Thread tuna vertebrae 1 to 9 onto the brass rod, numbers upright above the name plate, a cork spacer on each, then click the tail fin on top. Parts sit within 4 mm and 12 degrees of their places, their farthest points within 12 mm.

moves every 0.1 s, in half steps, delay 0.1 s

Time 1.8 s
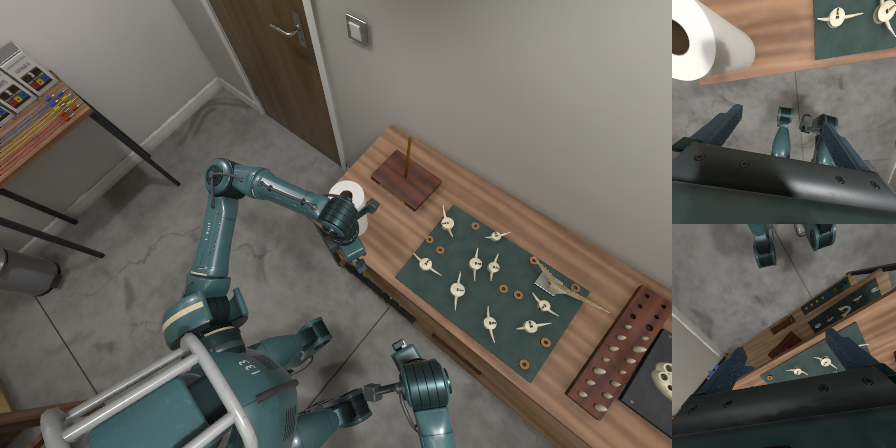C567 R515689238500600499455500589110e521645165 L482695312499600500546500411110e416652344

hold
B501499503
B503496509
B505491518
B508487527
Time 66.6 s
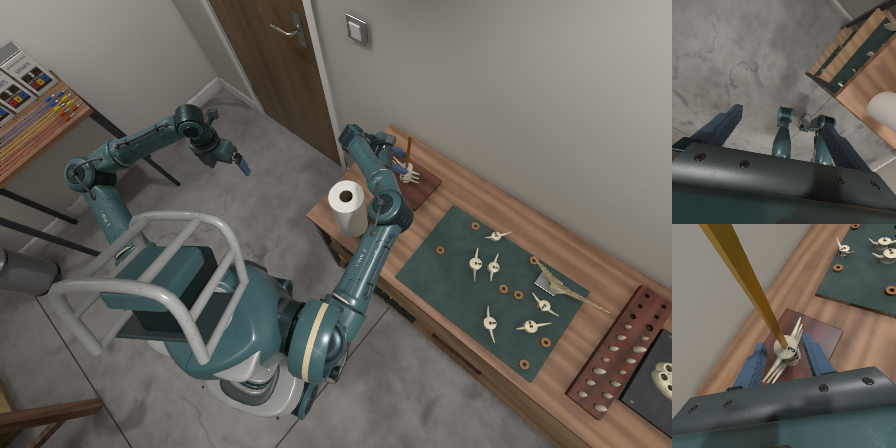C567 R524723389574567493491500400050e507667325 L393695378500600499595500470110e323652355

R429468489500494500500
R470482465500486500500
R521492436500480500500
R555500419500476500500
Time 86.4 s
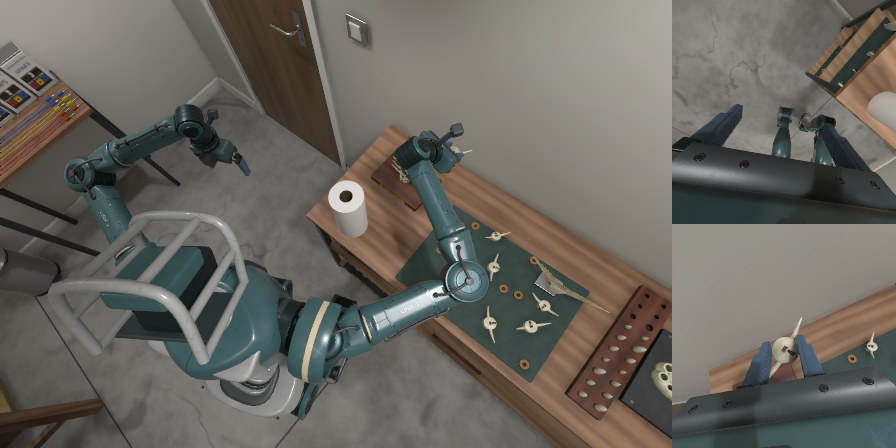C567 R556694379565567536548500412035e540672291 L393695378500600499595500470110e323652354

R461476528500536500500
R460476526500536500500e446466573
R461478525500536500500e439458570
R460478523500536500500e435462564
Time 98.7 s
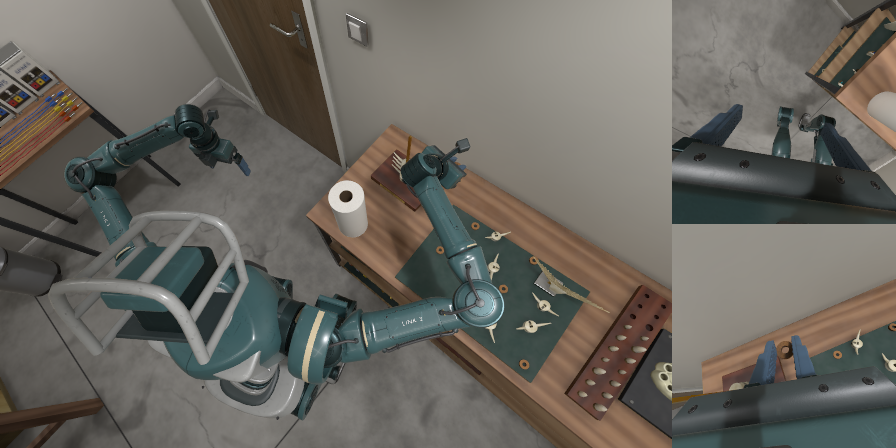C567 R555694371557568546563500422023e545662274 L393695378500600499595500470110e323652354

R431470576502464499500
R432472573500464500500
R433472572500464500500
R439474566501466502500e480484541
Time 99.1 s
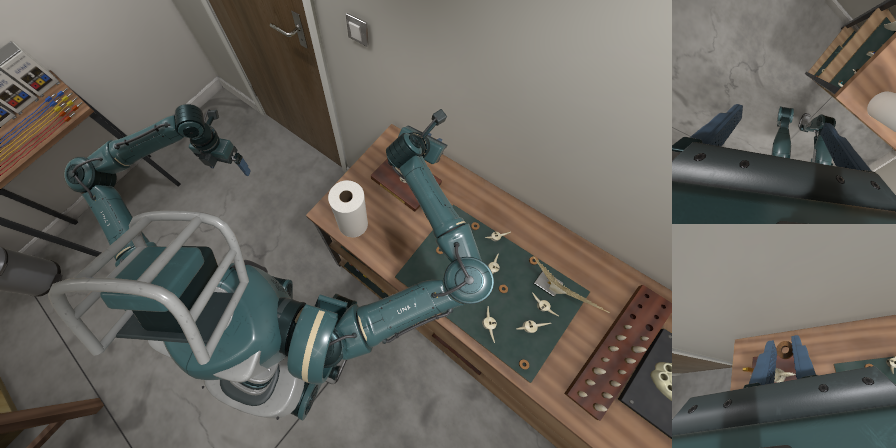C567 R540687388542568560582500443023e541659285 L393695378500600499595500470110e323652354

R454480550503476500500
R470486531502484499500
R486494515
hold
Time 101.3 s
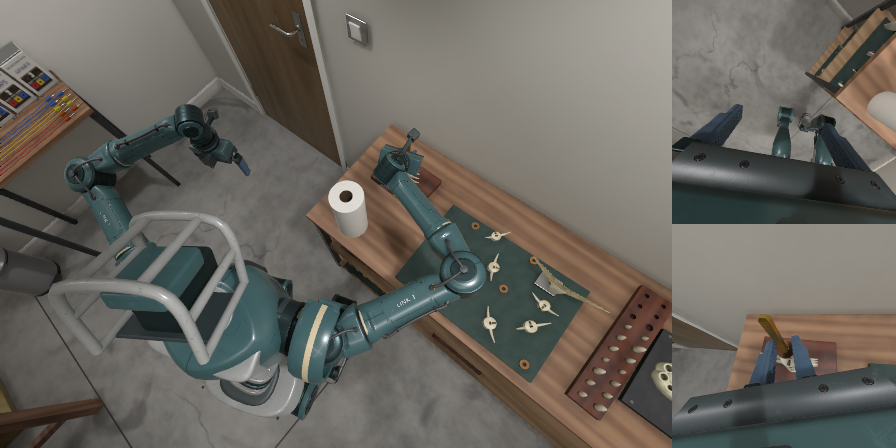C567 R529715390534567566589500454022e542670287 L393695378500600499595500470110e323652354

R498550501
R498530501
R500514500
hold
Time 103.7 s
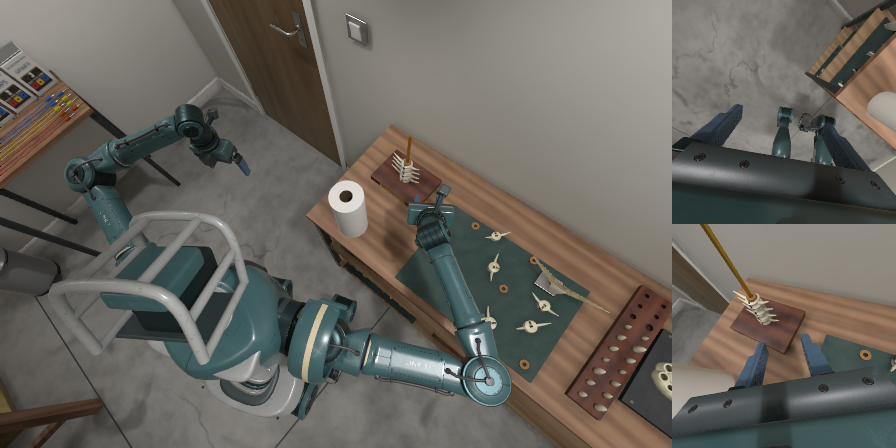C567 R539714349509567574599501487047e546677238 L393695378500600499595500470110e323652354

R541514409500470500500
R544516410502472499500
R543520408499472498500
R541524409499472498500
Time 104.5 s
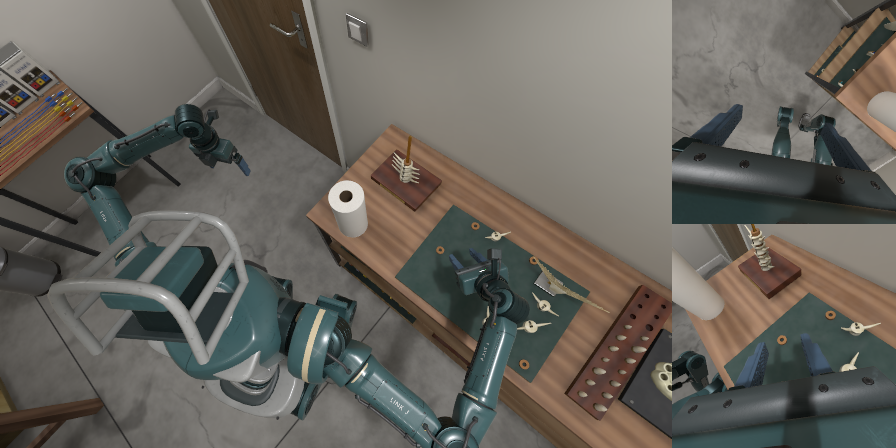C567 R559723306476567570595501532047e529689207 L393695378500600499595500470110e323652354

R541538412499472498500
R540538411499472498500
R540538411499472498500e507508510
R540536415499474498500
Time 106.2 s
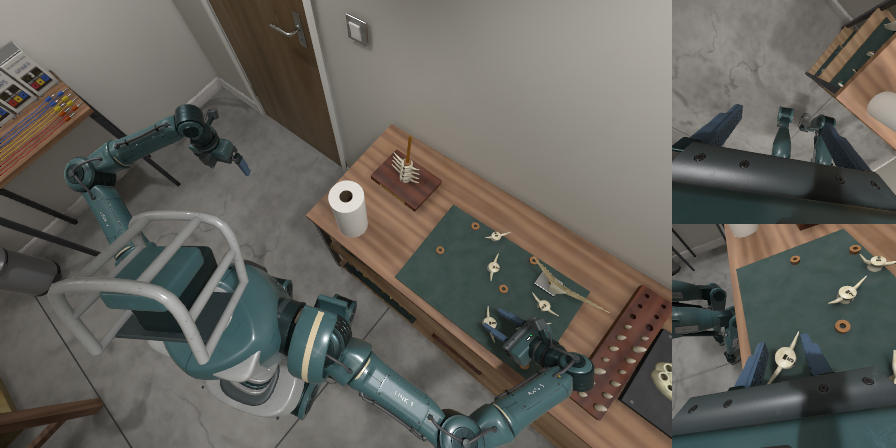C567 R574742269452567556576501565047e532690211 L393695378500600499595500470110e323652354

R499536498
R499522498
hold
R500502500
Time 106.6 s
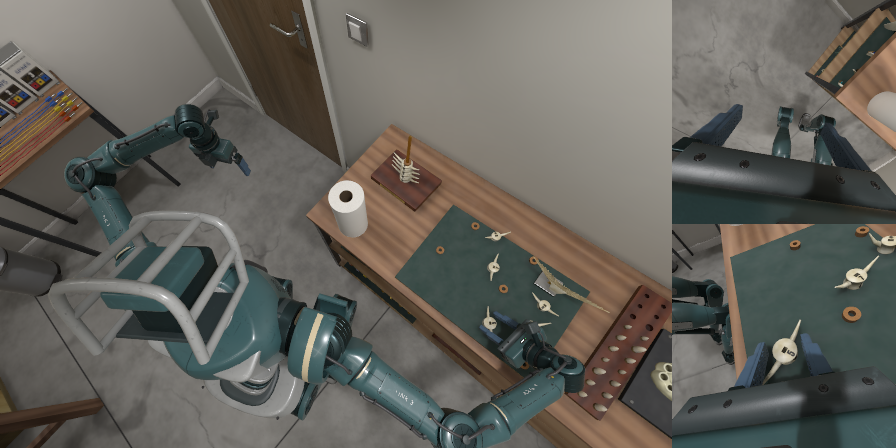C567 R573748269452567557577501564047e532692212 L393695378500600499595500470110e323652354

hold
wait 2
R500500500500500500483
hold
hold
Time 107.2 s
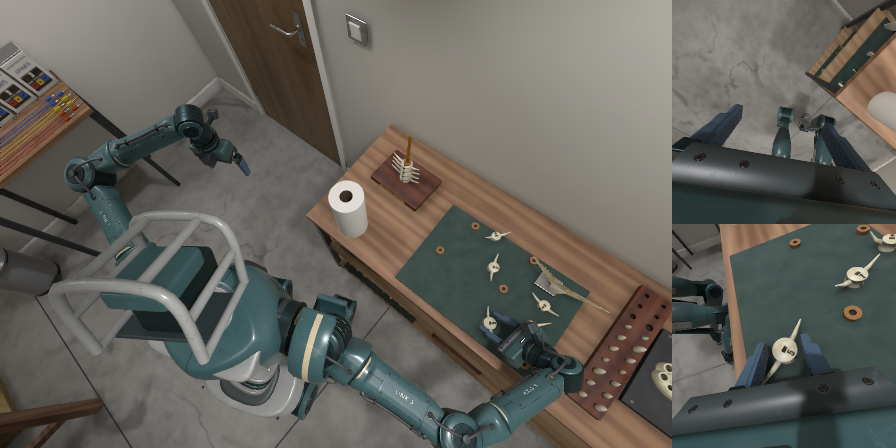C567 R573748269452567557577501564038e532692212 L393695378500600499595500470110e323652354

hold
hold
R500500500500500500495
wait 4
R500492500
R500478500
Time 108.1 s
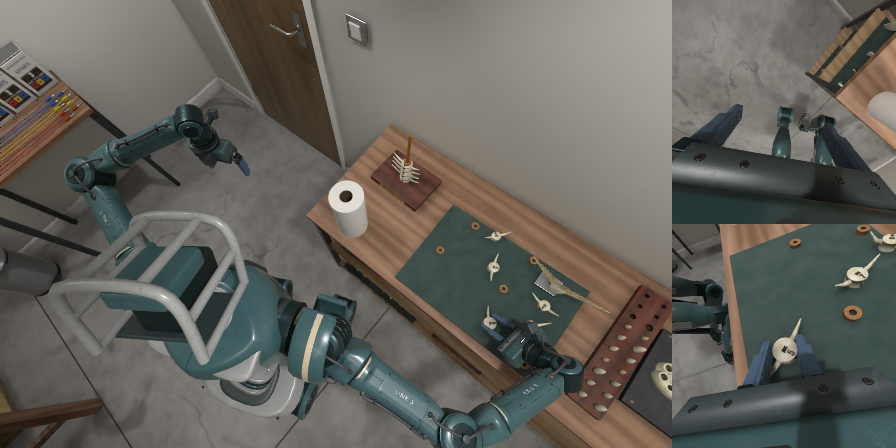C567 R573748269452567557577501564033e532692212 L393695378500600499595500470110e323652354

R500462510500504500500
R498446528500512500500
R497442551500520500500
R497448571501528502500
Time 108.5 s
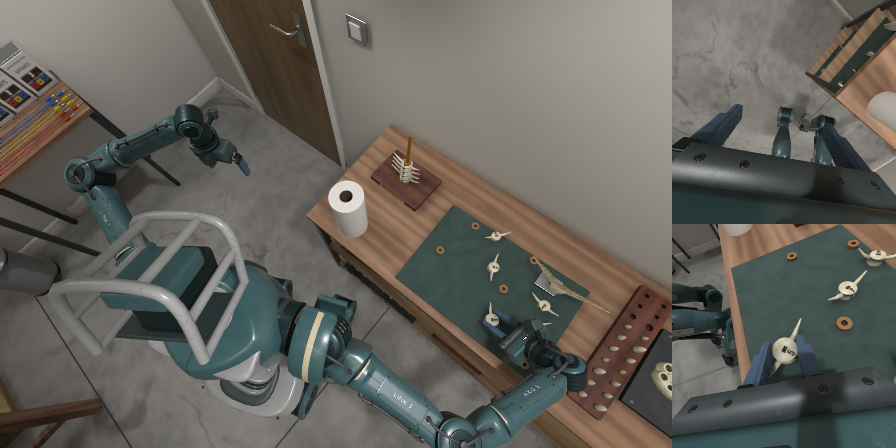C567 R573739273456567560581500559033e530690209 L393695378500600499595500470110e323652354

R497456583501534502500e490504490
R498458587503536500500e493506493
R498458587503536500500
R497460586500536500500
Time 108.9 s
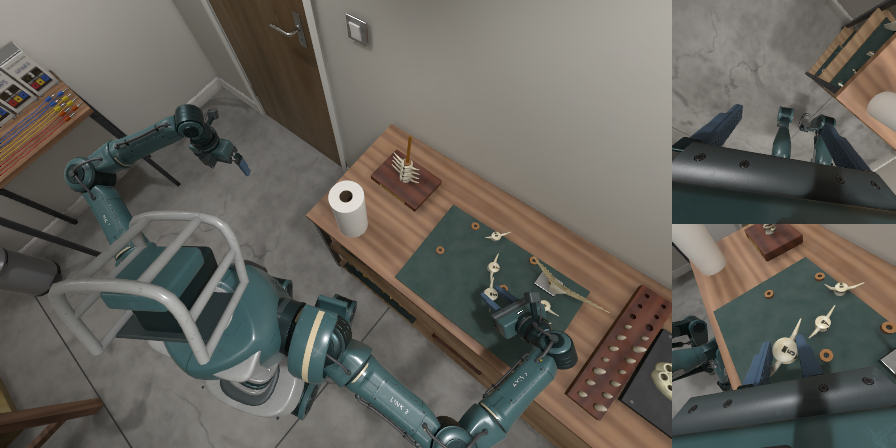C567 R573730289470567568592500540033e529690207 L393695378500600499595500470110e323652354

R497458586500536500500
R496458584501536502500
R496460581501536502500e518482519
R495462580501536502500e521484527
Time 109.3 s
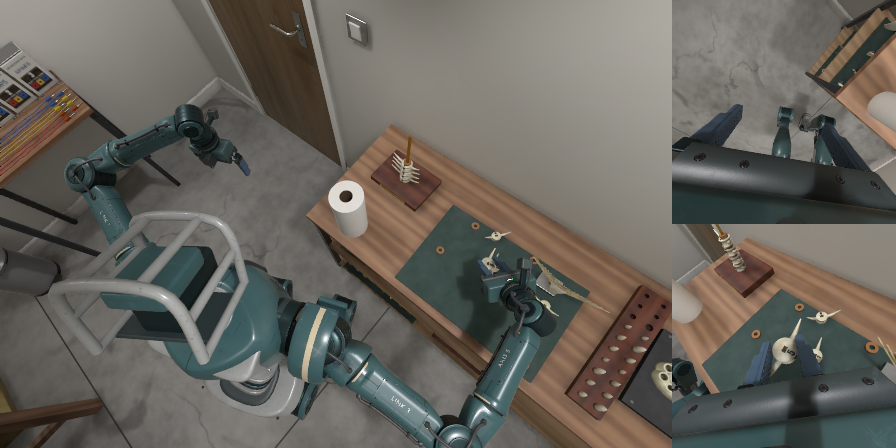C567 R572720310492567574599500510033e533685210 L393695378500600499595500470110e323652354

R493464576500536500500e522480528
R490464573500536500500
R488468573500536503500
R485466569500536503500
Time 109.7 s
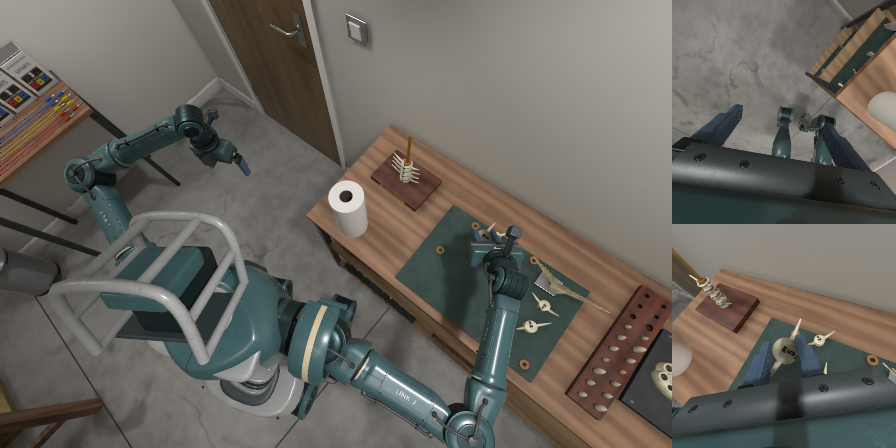C567 R571712327513567573599500483033e538680219 L393695378500600499595500470110e323652354

R483468566501536502500
R482470564500538500500
R482472562500538500500
R481472560501536502500
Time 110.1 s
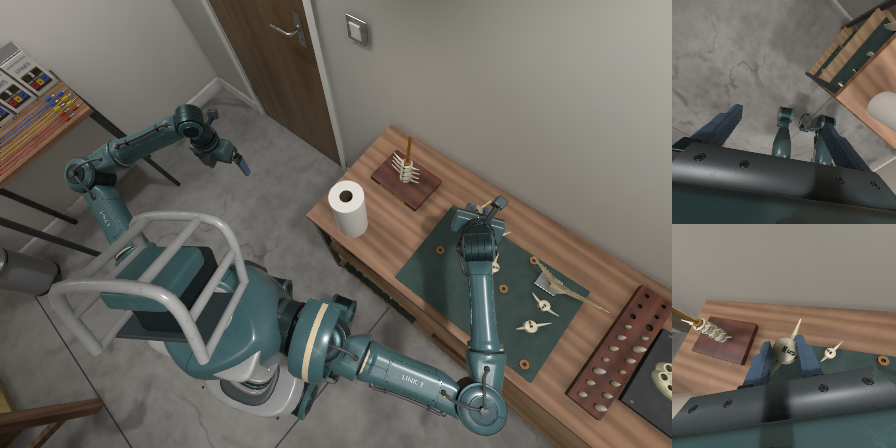C567 R567705342532567566590500457033e545677234 L393695378500600499595500470110e323652354

R479472557501536502500
R478472555500538500500
R477474553500538500500
R473476551500536500500e501474602
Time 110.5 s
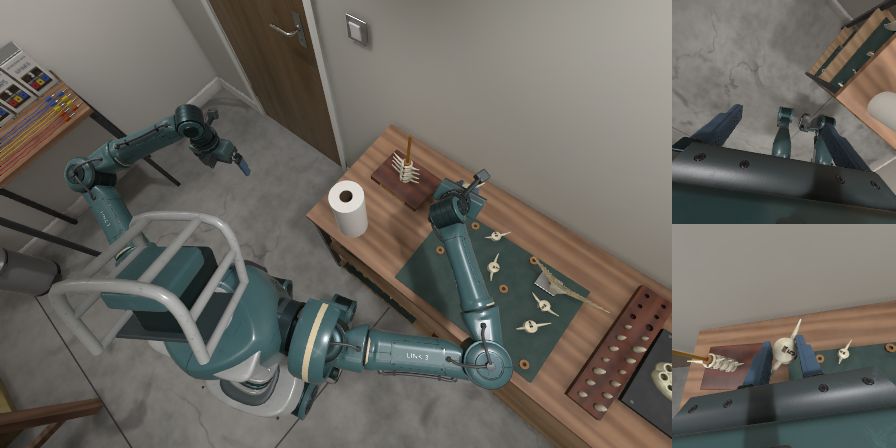C567 R562699354549567555574500433033e548674254 L393695378500600499595500470110e323652354

R471476550500536500500e493468603
R470476548500536500500
R468478548500536500500
R468480548500536500500
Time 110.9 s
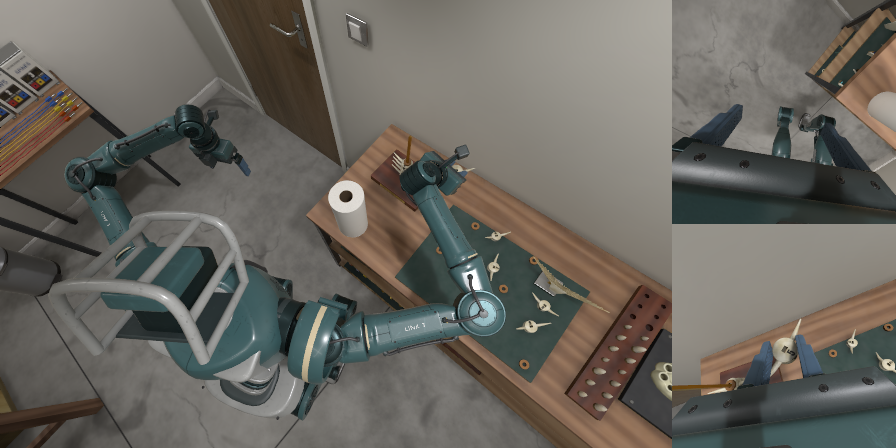C567 R556694365563567540553500415033e545667277 L393695378500600499595500470110e323652354

R466480546500536500500
R464480543500536500500
R463480541500534500500
R461480542500534500500
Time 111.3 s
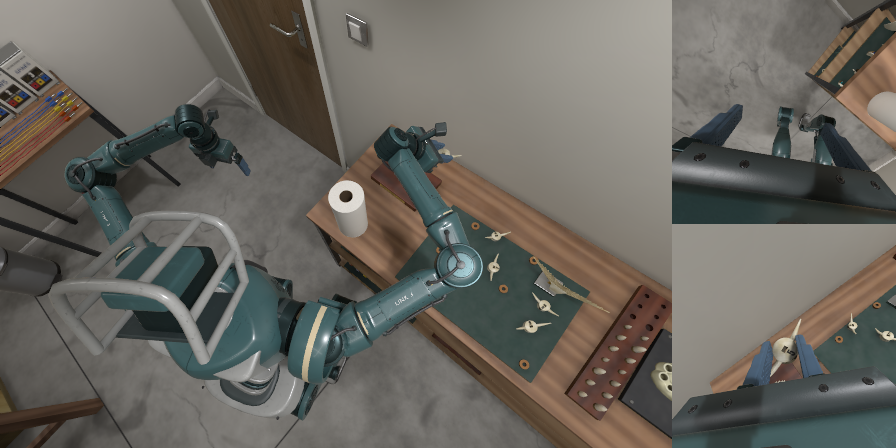C567 R548689375571567521528500404033e535663298 L393695378500600499595500470110e323652354

R461480542500536500500e430476584
R460480541500536500500e421468578
R464482535500530500500e423472567
R472486527500524500500e433478550
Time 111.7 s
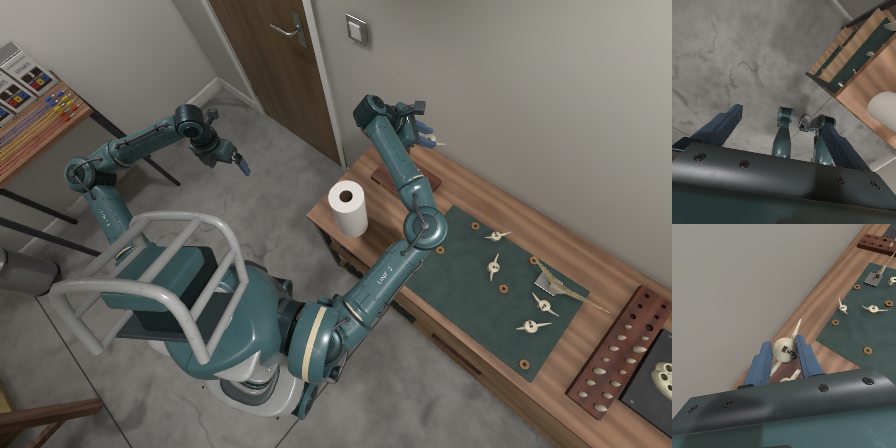C567 R540686383574567503504500400033e523659311 L393695378500600499595500470110e323652354

R484492516500516500500e455486530
hold
R500500503
hold
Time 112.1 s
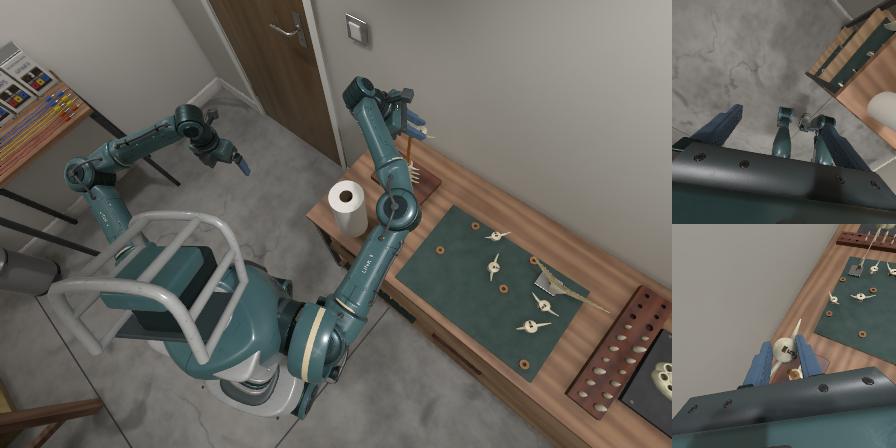C567 R536684387574567493491499400033e512656319 L393695378500600499595500470110e323652354

hold
hold
hold
R493502500
R479504505
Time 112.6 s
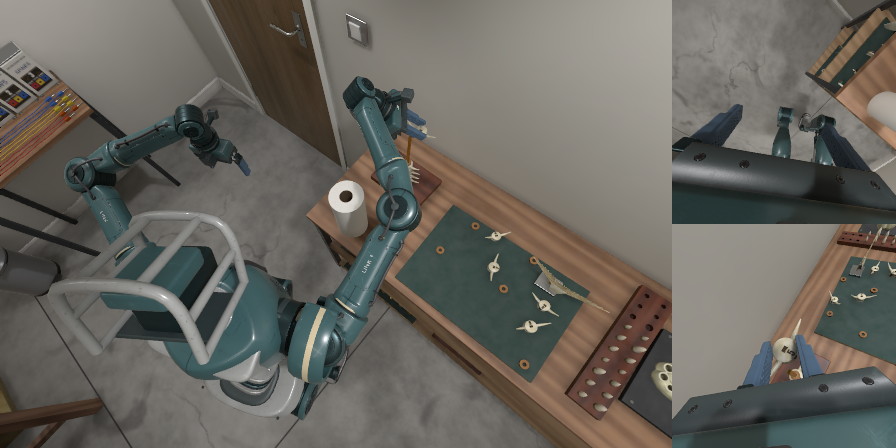C567 R535684388574567494492500400033e512656319 L393695378500600499595500470110e323652354

R470506506
R472508505
R481512504
R491514501
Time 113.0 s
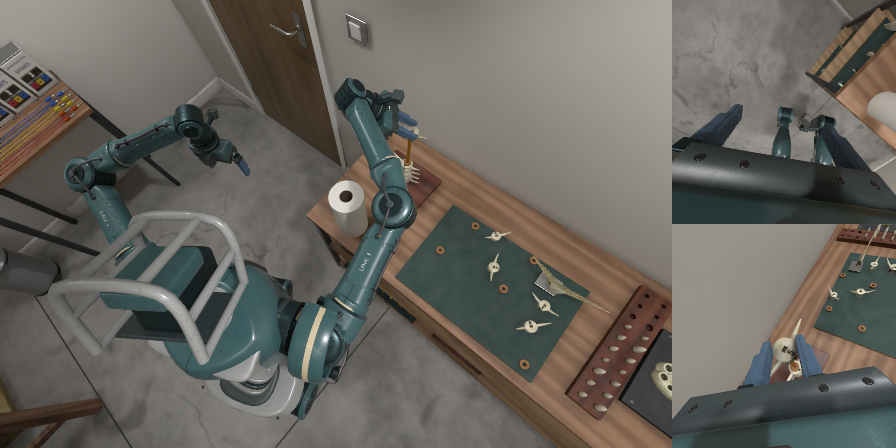C567 R530686389574567494492500400033e510657321 L393695378500600499595500470110e323652354

R498516501
R500516500
R500532500
R500558500
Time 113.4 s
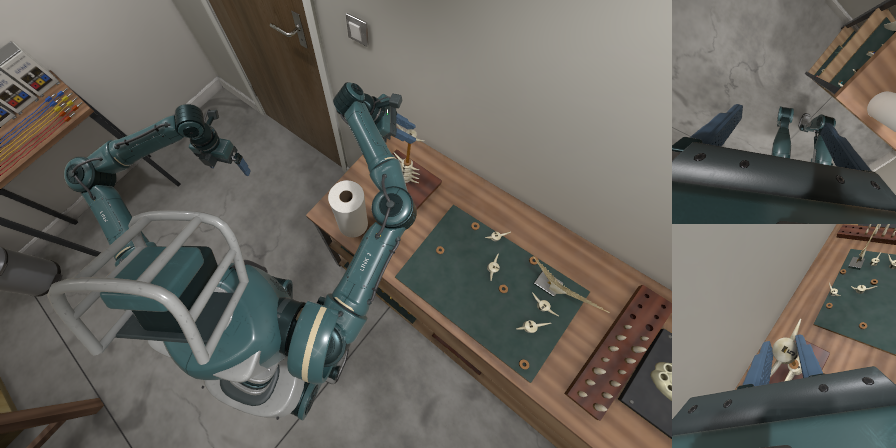C567 R530690389574567494492500400033e510659321 L393695378500600499595500470110e323652354

R500584500
R500598500
R500596500
R500582500
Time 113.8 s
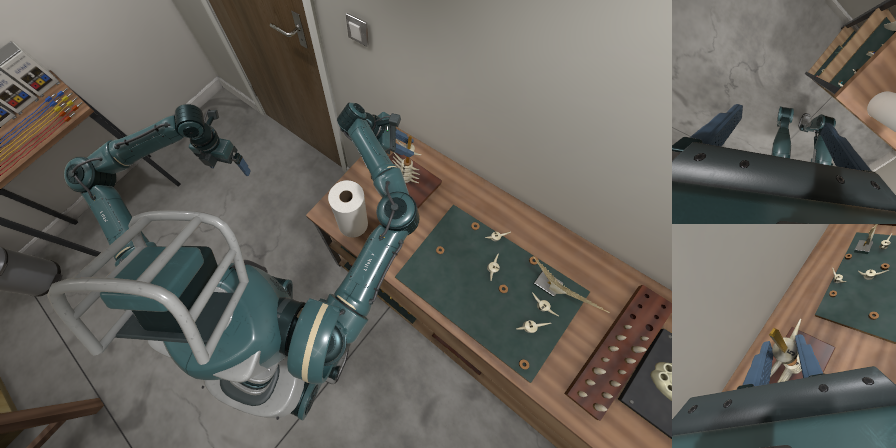C567 R530710389574567493492499400033e513669322 L393695378500600499595500470110e323652354

R500560500
R500538500
R498520501
hold
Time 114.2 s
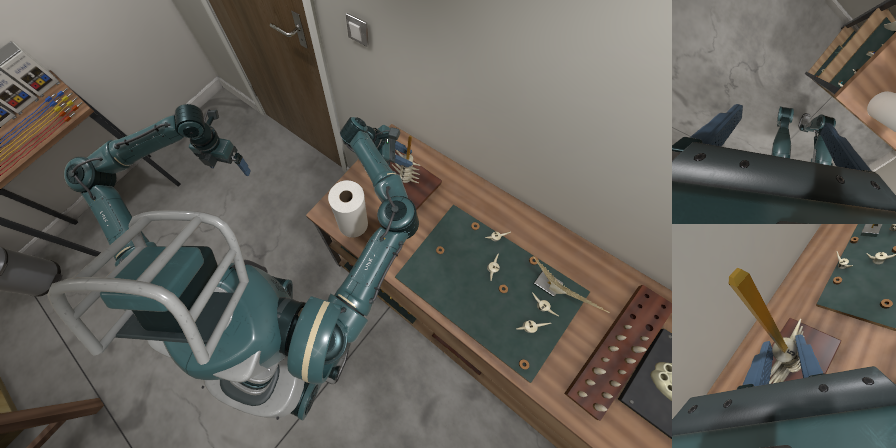C567 R530719389574567494492500400033e513673322 L393695378500600499595500470110e323652354

hold
hold
R500500500500500500500
hold
hold
hold
R500502500500500500514
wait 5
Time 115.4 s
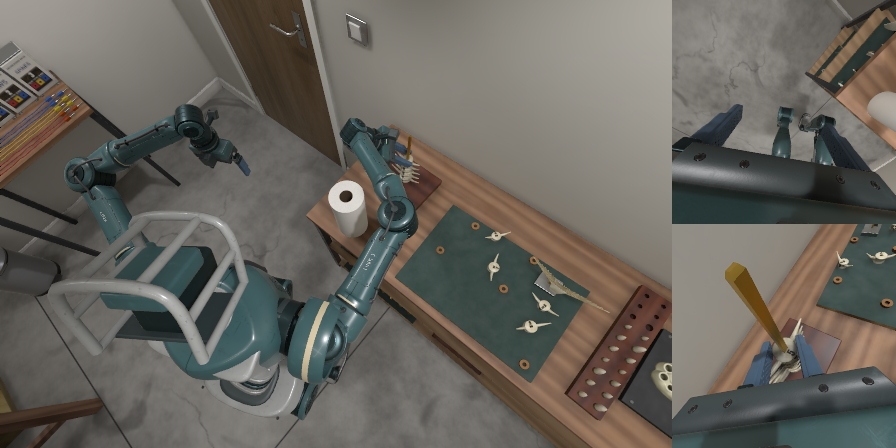C567 R530719389575566494492500400034e512673322 L393695378500600499595500470110e323652354

hold
hold
R500494500
R498482501
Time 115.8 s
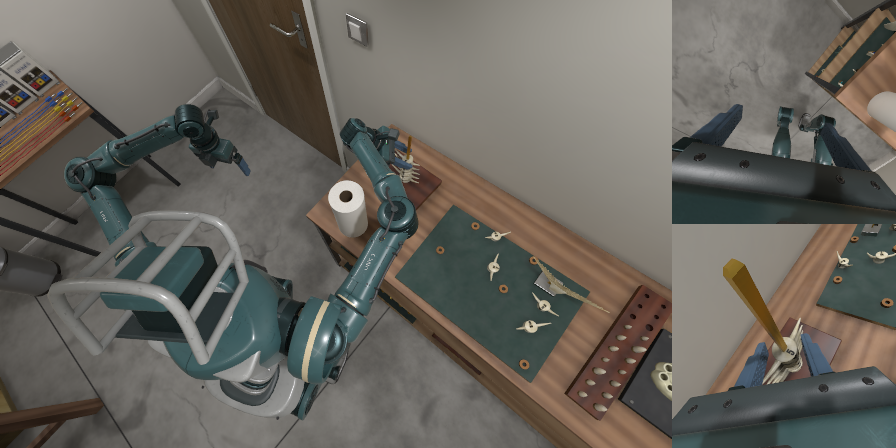C567 R530720389574566494492500400047e513673322 L393695378500600499595500470110e323652354

R488468501
R470454502
R450450501
R430460501e464460515
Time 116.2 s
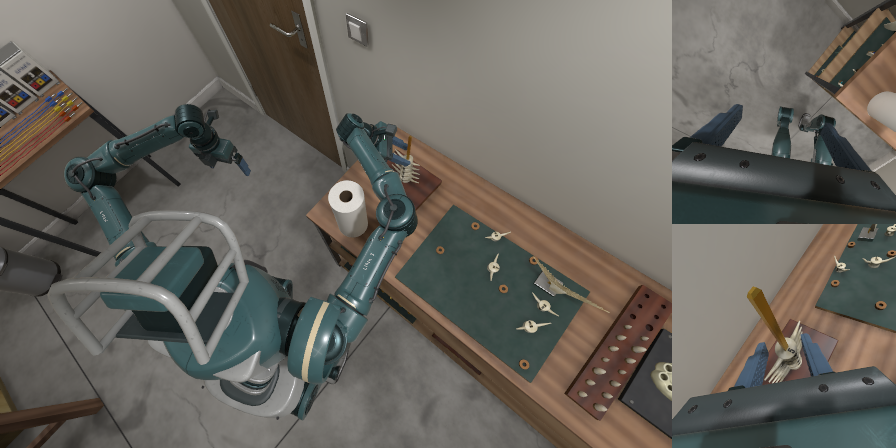C567 R525712389574567494492500400047e510669323 L393695378500600499595500470110e323652354

R435476487e471448508
R475492461500502500500e510450483
R521506436500506503500e544456462
R550516422500506503500e559456448
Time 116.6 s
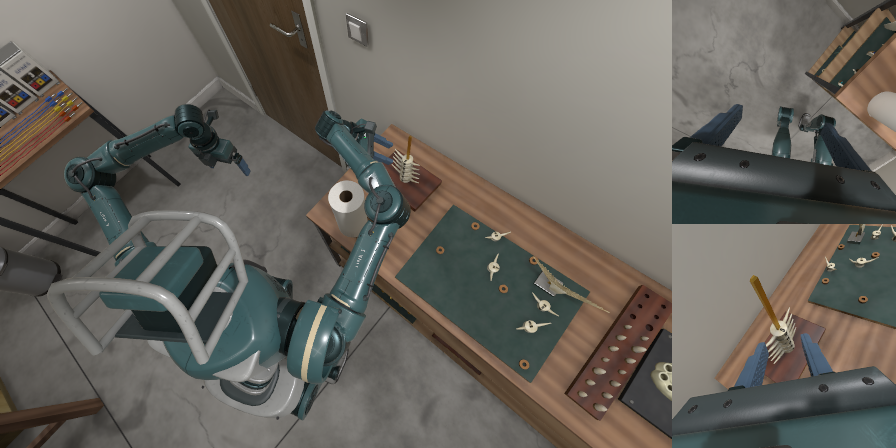C567 R516707384575566494491500400047e511658320 L393695379500600499595500470110e323652354

R564520420498506501500e565468439
R568522423500506500500e566488438
R571526427500506500500e565502436
R574530435e559510438
